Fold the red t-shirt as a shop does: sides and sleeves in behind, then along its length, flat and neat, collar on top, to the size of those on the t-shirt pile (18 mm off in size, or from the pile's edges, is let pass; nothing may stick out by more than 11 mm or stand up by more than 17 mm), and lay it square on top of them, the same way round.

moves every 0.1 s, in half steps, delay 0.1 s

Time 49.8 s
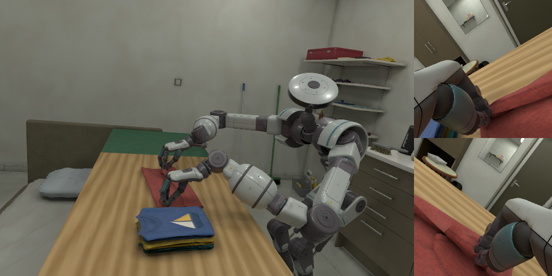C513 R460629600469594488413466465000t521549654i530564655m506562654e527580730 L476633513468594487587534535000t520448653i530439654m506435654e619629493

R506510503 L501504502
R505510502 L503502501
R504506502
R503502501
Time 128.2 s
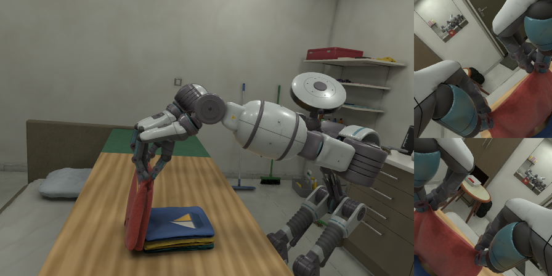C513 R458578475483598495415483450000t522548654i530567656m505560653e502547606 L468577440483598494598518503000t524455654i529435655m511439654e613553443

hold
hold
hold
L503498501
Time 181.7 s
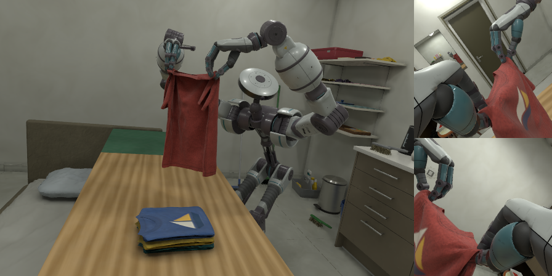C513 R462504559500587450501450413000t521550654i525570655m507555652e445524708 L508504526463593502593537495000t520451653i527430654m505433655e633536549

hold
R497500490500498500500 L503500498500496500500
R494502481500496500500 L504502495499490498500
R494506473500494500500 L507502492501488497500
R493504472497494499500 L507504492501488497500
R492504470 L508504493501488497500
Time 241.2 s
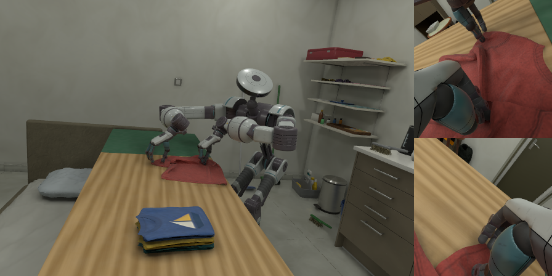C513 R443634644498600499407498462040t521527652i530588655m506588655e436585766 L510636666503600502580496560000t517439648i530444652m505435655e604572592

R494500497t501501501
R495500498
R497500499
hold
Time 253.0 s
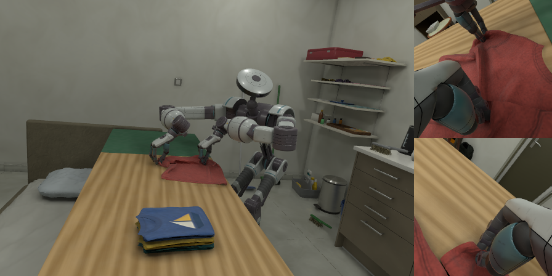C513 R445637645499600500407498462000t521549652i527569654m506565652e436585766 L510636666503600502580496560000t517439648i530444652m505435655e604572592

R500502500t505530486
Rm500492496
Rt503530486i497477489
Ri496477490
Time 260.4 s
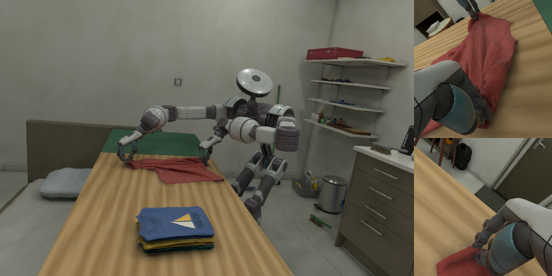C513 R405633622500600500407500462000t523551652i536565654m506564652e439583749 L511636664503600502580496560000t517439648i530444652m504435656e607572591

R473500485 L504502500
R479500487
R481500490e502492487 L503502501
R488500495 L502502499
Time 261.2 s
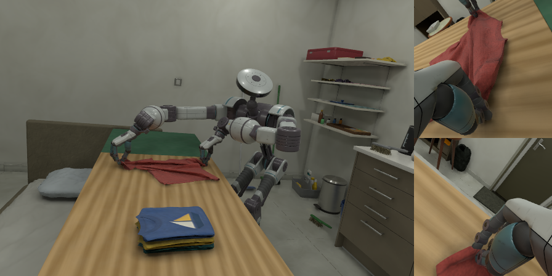C513 R398633618500600500407500462000t523551652i536565654m506564652e440582744 L512636664503600502580496560000t517439648i530444652m504435656e608572591

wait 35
L509502504
R497502499 L517504506
L522504506502500499500
R499502498 L521502504
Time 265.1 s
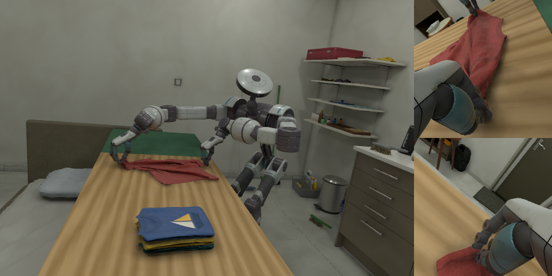C513 R397634618500600499407500462000t523551652i536565654m506564652e440582744 L514636665503600502580496560000t517439648i530444652m504435656e608573591

R499502498 L521502504502500496500
R496504498 L521502504e509496500
L521504504502500496500e511496499
R497502499 L521504504502500496500e512496498
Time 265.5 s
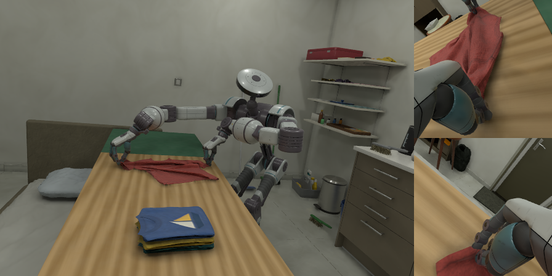C513 R397634618500600500407500462000t523551652i536565654m506564652e440582744 L518636666504600503580495560000t517439648i530444652m504435656e611573591

R499502498 L521504504502500496500
R497502499 L521502504502500496500
L518488499502498496500
L513472495502498496500
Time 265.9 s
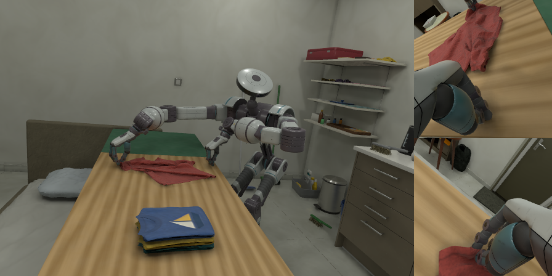C513 R397634618500600499407500462000t523551652i536565654m506564652e440582743 L523636667507600505580492560000t517439648i530444652m504435656e613572590

L506458487
L503452480502502499500t507487494i500509495m502510494
L498452464500502500500t506492496i501505497m501507495e539464496
L498456453498502501500t504497498i500501499m501506497
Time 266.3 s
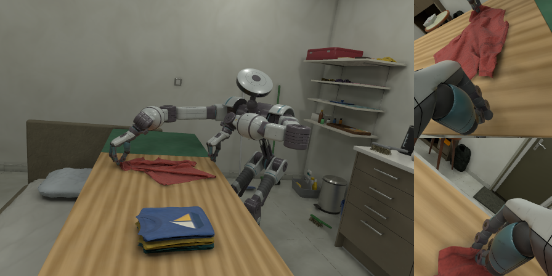C513 R397634618500600499407499462000t523551652i536565654m506564652e440582744 L524628664508600506580490559000t518439648i532445652m505435655e617568590

L498464448t502503500i499497501m500504498
R500500500502500499500 L499474454500502500500t501510503i500493503m500501500
L499486470t501510503i501493503
L499496489t501510503i502493503
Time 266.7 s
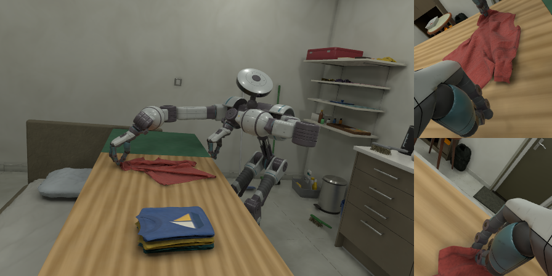C513 R397634618500600500407500462000t523551652i536565654m506564652e440582743 L524621654507600505580491559000t517440648i531443652m504434655e627563589

Lt500510503
L500500500
Rt503530487i492480491 Lt500510502i503492502m499500500
R499500498t501518492i493488494m500499499 L502500495t499515503i504488504m499495501
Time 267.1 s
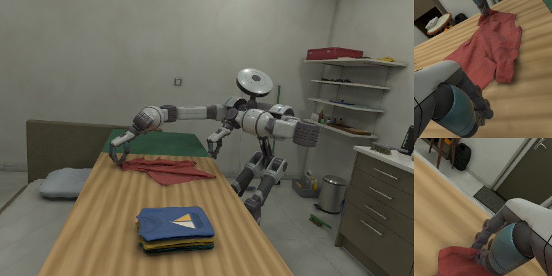C513 R397634618500600500407500462000t523551652i537565654m506564652e440582743 L524621654508600505581491559000t517441647i532443653m504435655e628563589

R496500498t499496499i492507499m500512501 L500500491499498503500t499524504i505478506m499487502
R494500497t499480501i493519501m500516501 L499500487t500523502i500477502m499479501
R494500497t502477502i498520500m500518501 L500500484498498501500t502516501i498487499m501484499
R495500498i499515501 L499500482498498501500t502507501i497490499m502492499
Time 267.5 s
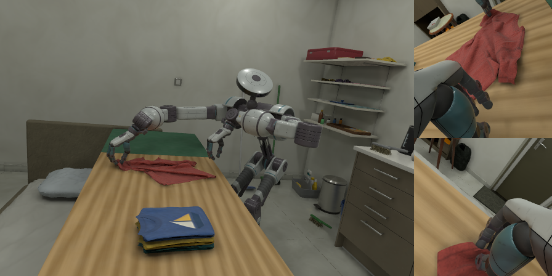C513 R396634617500600500407500462017t521540652i531577654m506578653e441582743 L524621651506600505580492559028t517466651i535419657m503418657e630564589

R495500498t500494501i499505500 L499500482498496501500t502502501i498496499m502499499
R495500498 L499502482t502500501i498498499
R494500497 L500502479499496503500i498500499
R492500498 L501502477
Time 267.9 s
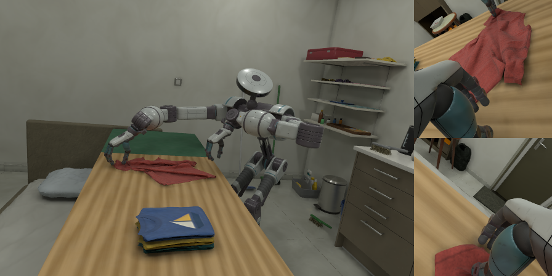C513 R395634617500600500407500462037t521529653i530587654m506587654e441582742 L524621648506600504579493561036t519471652i532414656m505414655e632564589

R494498497 L500500475498496501500t501499501
R495498498 L498500476498496501500e513496499
R495498498 L498502476499496503500m501500499e514498501
R496486498500498500500 L500502475498496504500t501499500i499501499m501501499e519498501
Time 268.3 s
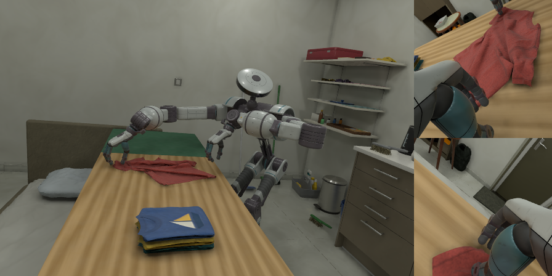C513 R393634616500600500407500462037t521529653i530586654m506587654e441582741 L523621643504600503577494563036t520470653i531414655m505414655e635565589

R500468496500496500500 L501502474497496502500e516502500
R501460493498494501500 L500500475497496502500
R503472494500494500500 L500504475499496503500
R506476487500494500500 L498502471499496503500
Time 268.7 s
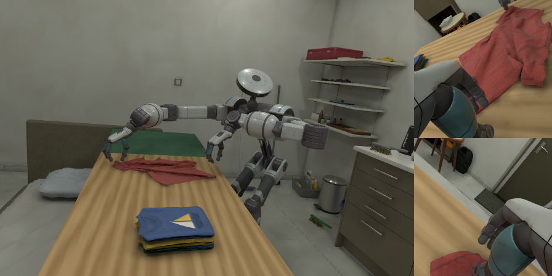C513 R393628615500600500409500459037t521529653i530586654m506587654e441580741 L523622637503600502575497566034t521469653i530415654m506415654e638565589

R515480482500492500500 L498504471498494501500
R527484475500490500500 L500504475497494502500
R538484469500490500500 L501504477498496504500
R552484461500490500500e508488477 L500504475498496504500
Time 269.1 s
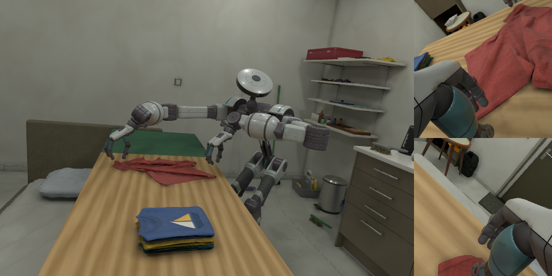C513 R397625612500600500411500454037t521529653i530586654m506587654e442578739 L523622632501600501573499568034t521469653i530415654m506415654e641566589

R563484457500488500500e509488474 L499506473
R573488454500488500500e511492471 L498508476498496501500
R580492450500488500500e514498464 L496510477498496501500
R583492448500488500500e516496463 L495512480498496501500
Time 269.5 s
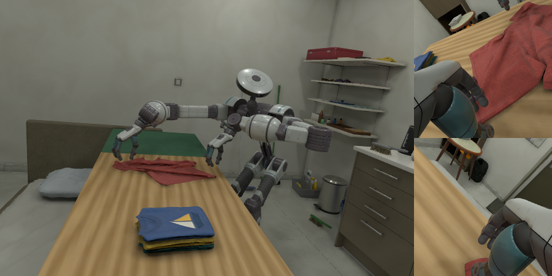C513 R411622603500600500415500447037t521529653i530586654m506587654e444577734 L523623627500600500571500570034t521469653i530415654m506415654e644567589

R586494449500486500500e517498461 L495514480498496501500
R582496454500486500500e516496463 L495514480
R578498456500488500500 L495516480499496503500
R571502460500490500500 L495516482
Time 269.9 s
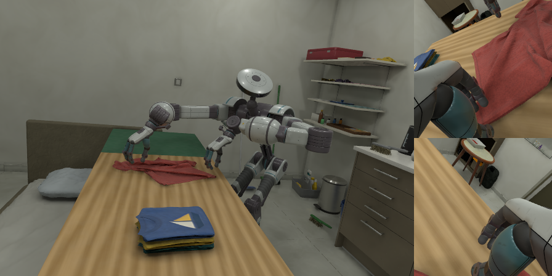C513 R427621593499600500420500439037t521529653i530586654m506587654e447576726 L522626622499600499570501572034t521469653i530415654m506415654e644569589

R571508462499488498500 L494516485498498501500
R566514467500490500500 L494516485498498501500
R565518468500490500500e516506472 L495516487e500502500
R561522470500490500500e516506475 L495514487
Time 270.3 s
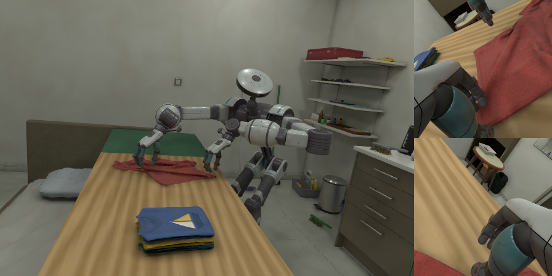C513 R442622585499600500425499434037t521529653i530586654m506587654e450578720 L520630619498600498568503573034t521469653i530415654m506415654e644571589

R560522473499490498500e515506473 L496512489498498501500
R555524476499492498500 L497512490
R552524478500492500500 L496510493500498500500
R546524481500494500500 L497504495
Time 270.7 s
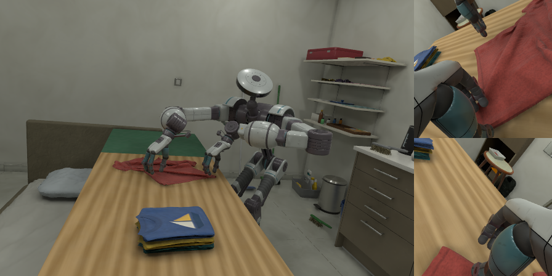C513 R454627580500600500430500429037t521529653i530586654m506587654e454579715 L520632617498600497567503574034t521469653i530415654m506415654e644571589

R543522483500494500500 L499502498
R538520485500494500500
R532518487
R517512493
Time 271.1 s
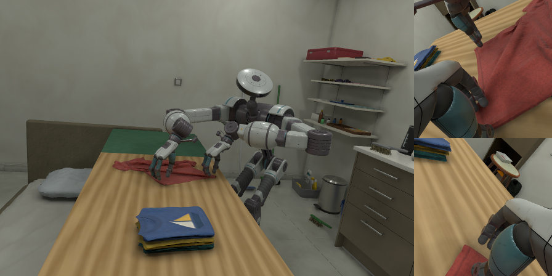C513 R462631577499600500433500426037t521529653i530586654m506587654e456582711 L520633616498600498567503574034t521469653i530415654m506415654e644572589

hold
R500500500
hold
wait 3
R503500501
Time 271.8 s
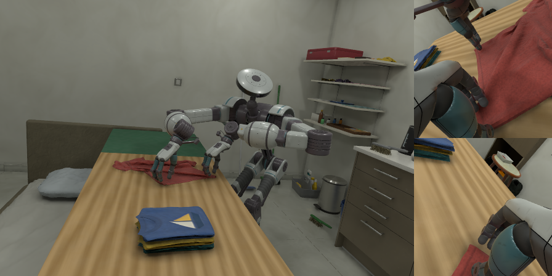C513 R464632576500600500433500426037t521529653i530586654m506587654e457583710 L520633616498600498567503574034t521469653i530415654m506415654e644572589

hold
hold
hold
R499502498
R500508500
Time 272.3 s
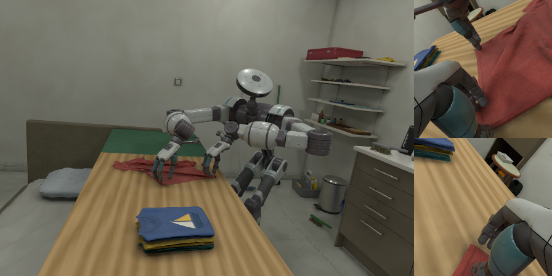C513 R464632576500600500433500426037t521529653i530586654m506587654e457583710 L520633616498600498567503574034t521469653i530415654m506415654e644572589

R500512500502498499500
R498514501
R499514498
R500514500e500500500
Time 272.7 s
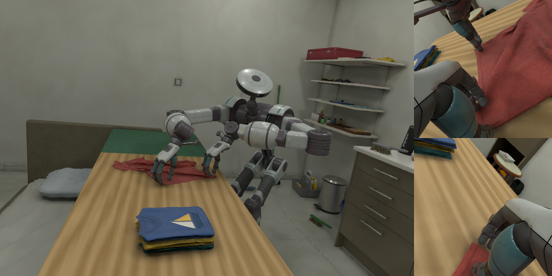C513 R464635576500600501433501425037t521529653i530586654m506587654e458584710 L520633616498600498567503574034t521469653i530415654m506415654e644572589

R500512500
R500510500
hold
hold
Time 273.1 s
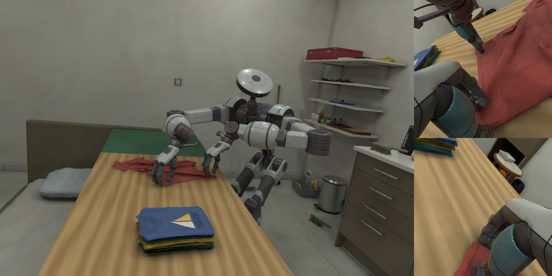C513 R464637576500600501433500425037t521529653i530586654m506587654e458585710 L520633616498600498567503574034t521469653i530415654m506415654e644572589

hold
R501504502t500506500i500497500m500497500
R502504503t500507500i500496500m500496500
R503504505t500507500i500496500m500496500
R503504505t500506499i500496500m500496500
R503504505498500501500t500505499i500496500m500496500
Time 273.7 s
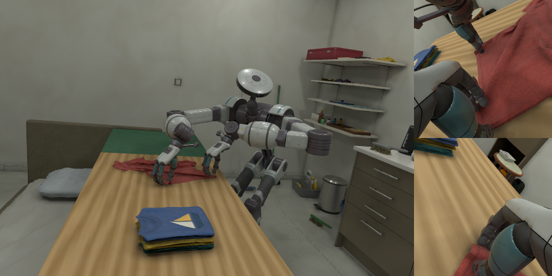C513 R465637576500600501433501425027t521535654i530583654m506583654e457585710 L520633616498600498567503574034t521469653i530415654m506415654e644572589

R505502504t500505500i500496500m500496500
R505502504t500503500i500495500m500496500
R503502505498500501500t500503500i500495500m500496500
R503502505t501504500i500495500m500496500
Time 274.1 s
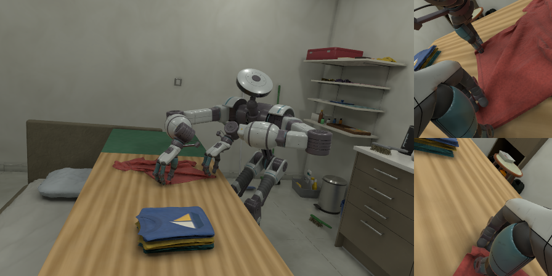C513 R466637577500600500433500425017t521540653i530577655m506578654e457585711 L520633616498600498567503574034t521469653i530415654m506415654e644572589

R503502505i500495500m500496500
R505502504498500501500t500503500i500495500m500495500
Rt500503500i500495500m500495500
Rt500503500i500495500m500495500
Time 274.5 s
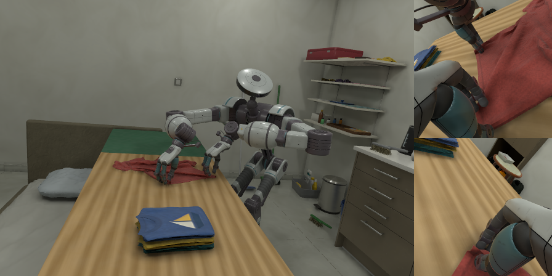C513 R466637578499600499433499425007t521545653i530571655m506573654e456585712 L520633616498600498567503574034t521469653i530415654m506415654e644572589

R500502500t500503500i500494500m500495500
Rt500504500i500494500m500495500
Rt500505500i500492499m500495500
Rt500506500m500494500
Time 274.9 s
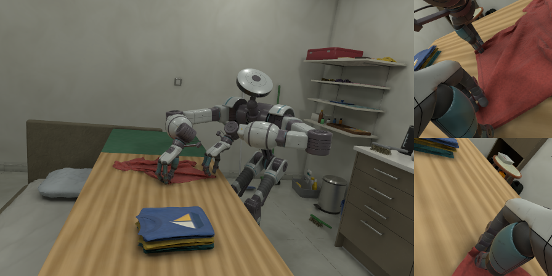C513 R466637579499600499433498425000t521547653i530567656m506567655e456586712 L520633616498600498567503574034t521469653i530415654m506415654e644572589

Rt500503499m500499499
Rt502517495i499486495m500494497
Rt504530488i498478491m501489494
Rt505539482i498472487m501486493
